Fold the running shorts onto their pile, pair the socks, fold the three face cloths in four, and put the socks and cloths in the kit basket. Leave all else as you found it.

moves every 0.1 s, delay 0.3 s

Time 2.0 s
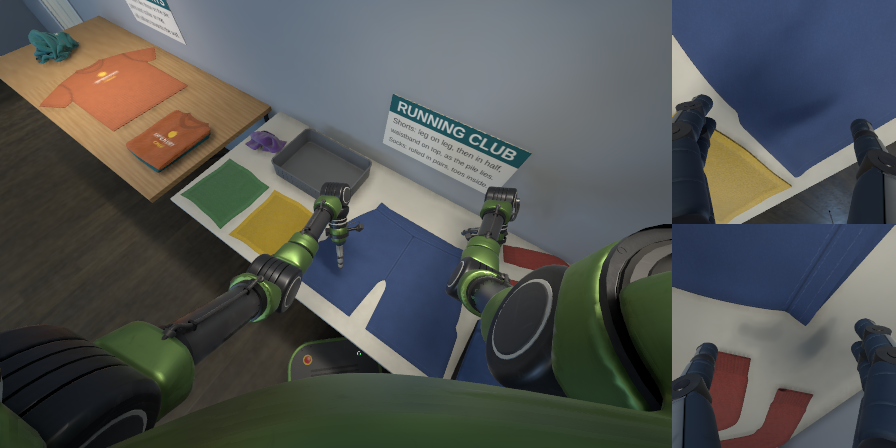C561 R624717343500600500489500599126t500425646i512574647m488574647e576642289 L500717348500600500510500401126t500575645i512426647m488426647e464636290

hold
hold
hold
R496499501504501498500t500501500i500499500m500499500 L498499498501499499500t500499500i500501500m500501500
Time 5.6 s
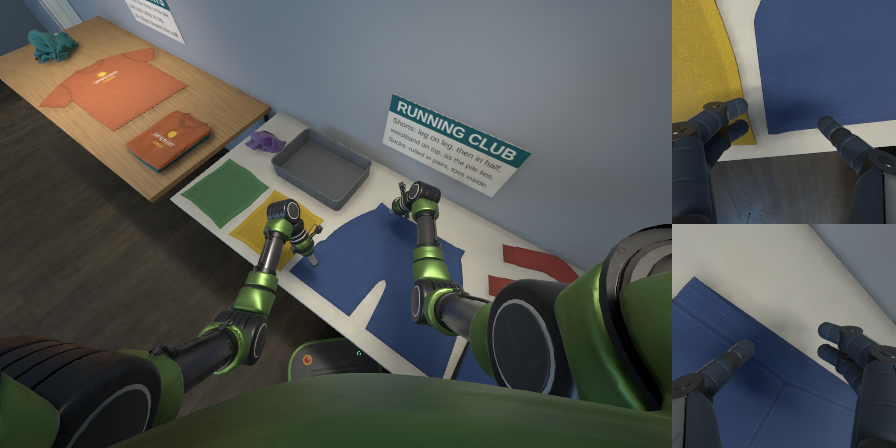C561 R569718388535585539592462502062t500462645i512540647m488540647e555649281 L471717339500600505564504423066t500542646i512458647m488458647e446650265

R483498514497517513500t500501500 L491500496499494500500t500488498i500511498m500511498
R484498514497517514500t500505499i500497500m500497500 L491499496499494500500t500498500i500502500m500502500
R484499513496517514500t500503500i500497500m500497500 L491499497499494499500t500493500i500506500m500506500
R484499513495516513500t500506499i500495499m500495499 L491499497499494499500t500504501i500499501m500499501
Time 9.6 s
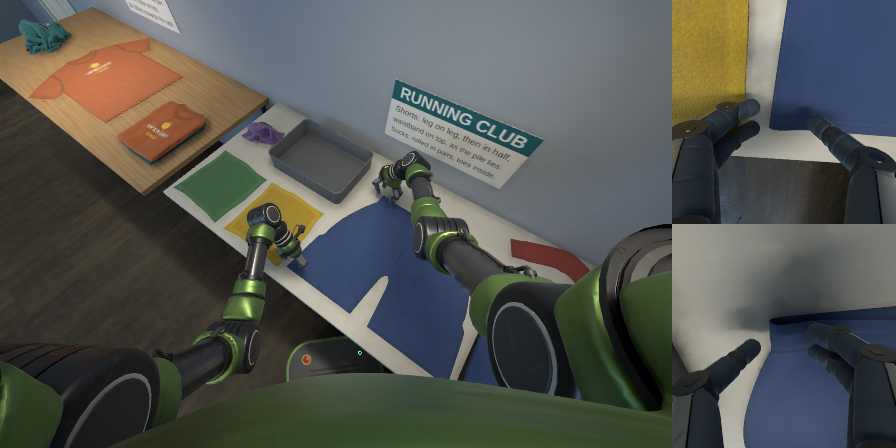C561 R549717404500600500580500440045t500469645i512531647m488531647e556631313 L460717335500600500580500440045t500532646i512469647m488469647e442652260

R500507494 L503507497
R500508493 L504509496
R501509493500501500500 L505509497
R501508493 L504508497
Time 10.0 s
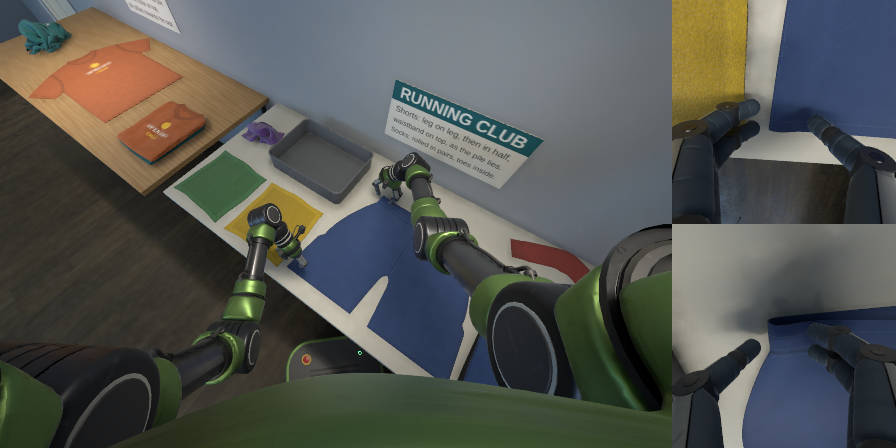C561 R549718404500600500580500440045t500469645i512531647m488531647e556631312 L461718335500600500580500440045t500532646i512469647m488469647e442652260

R501507494 L503507498
R500505495 L502505498
hold
hold
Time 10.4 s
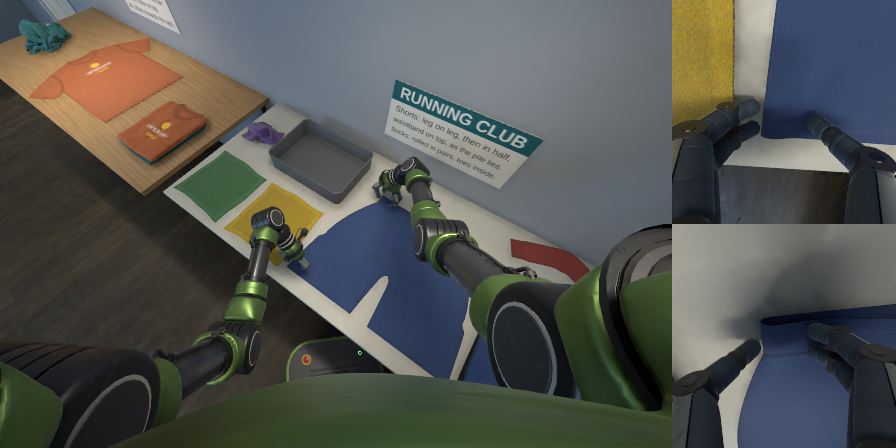C561 R549722402500600500580500440045t500469645i512531647m488531647e556632312 L462722334500600500580500440045t500532646i512469647m488469647e443652260

L500500499
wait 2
R500500498 L500501499
R500502498 L500502499
R500502499 L500503499
R500502499 L500503499
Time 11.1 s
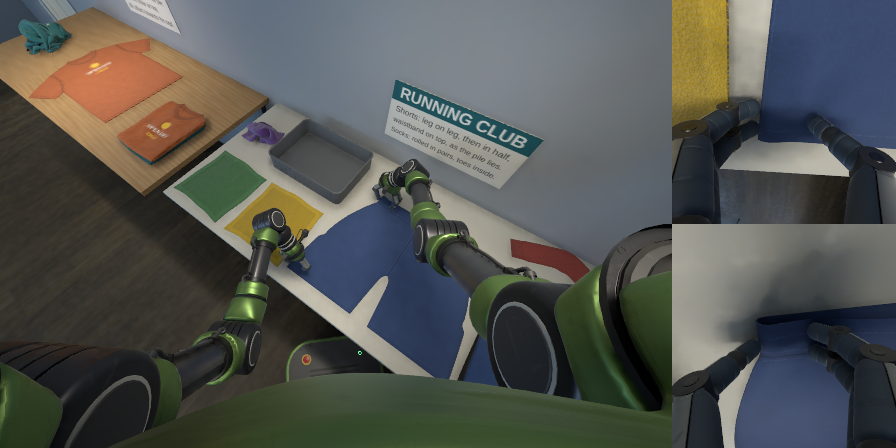C561 R550723401500600500580500440045t500469645i512531647m488531647e556632311 L463723334500600500580500440045t500532646i512469647m488469647e443652260

L500503499
hold
hold
R500501498i500499500m500499500 L500502498
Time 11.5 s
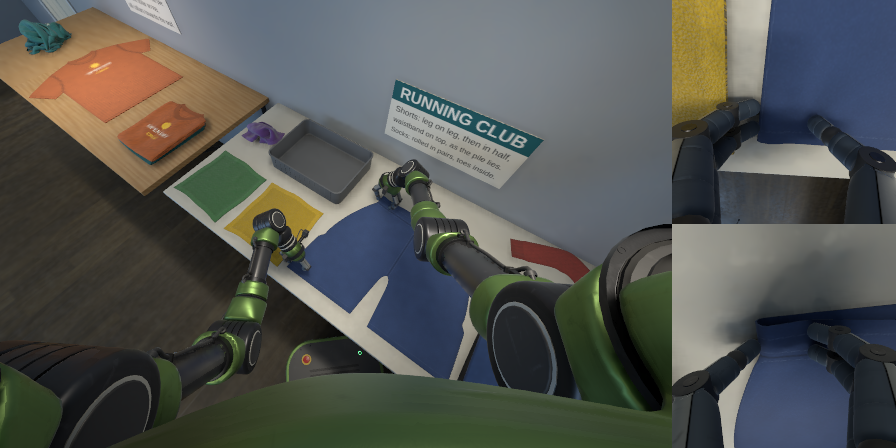C561 R550724401500600500580500440045t500469645i512530647m488530647e557631312 L463724334500600500580500440045t500532646i512469647m488469647e443652260

R501501497t500508499i500494499m500494499 L501502498t500491498i500507498m500507498
R502501497t500519494i500485496m500485496 L502501497t500480494i500516496m500516496
R502501497t500530488i500476493m500476493 L502501497t500469487i500525492m500525492
R502501497t500530486i500475491m500475491 L502500497t500471487i500524492m500524492
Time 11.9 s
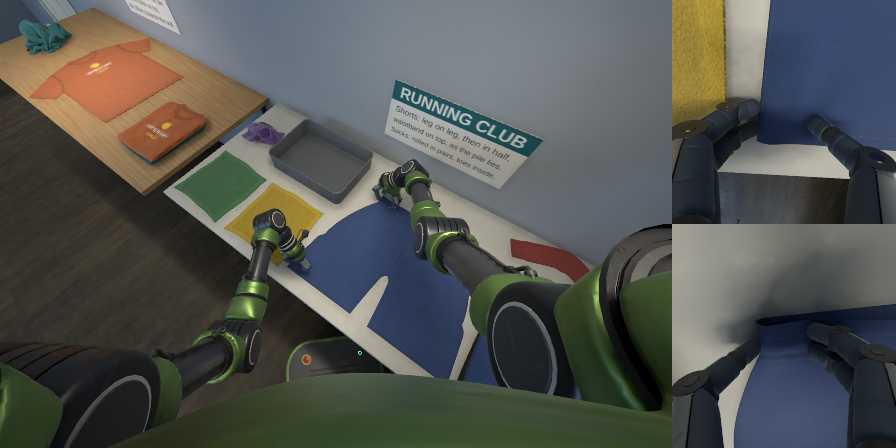C561 R550724401501600500580500440044t500469645i512530647m488530647e557631313 L463724335500600500580500440045t500531645i512469647m488469647e443652261

R502499497t500519492i500482494m500482494 L502500497t500482493i500517495m500517495
R502498497t500507499i500490498m500491498 L502499497t500495501i500508500m500507500
R502499496t500501502i500494500m500495500 L502499497t500500503i500503501m500503501
R502499496t500500503i500495500m500496500 L502500497t500503504i500500501m500501501
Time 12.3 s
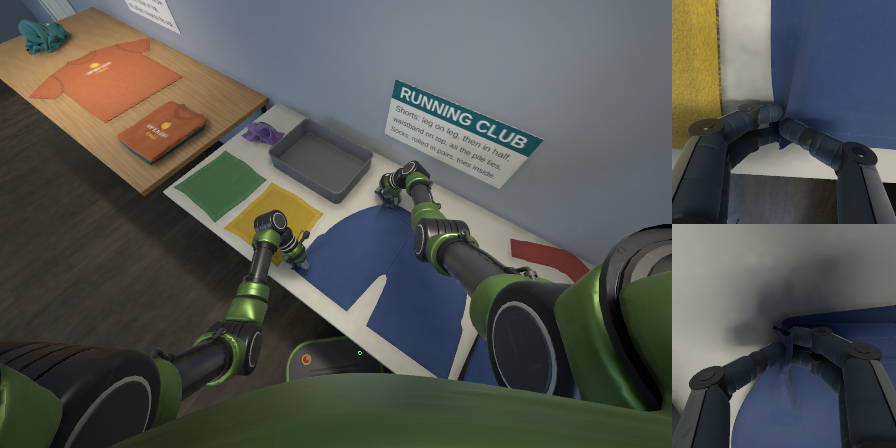C561 R550724400500600500580500440000t500494637i512512642m488511642e557632312 L464724333500600500580500440000t500503635i512492640m488492640e443652259

R502500497t500499502i500496499m500496500 L502501497t500504504i500500501m500500501
R502500497t500500502i500496499m500497500 L502500498t500506504i500498502m500498502
R503500497t500503500i500495499m500495499 L502500498t500511505i500494503m500494503
Rt500507498i500492498m500493498 L502500497t500505503i500498502m500498502
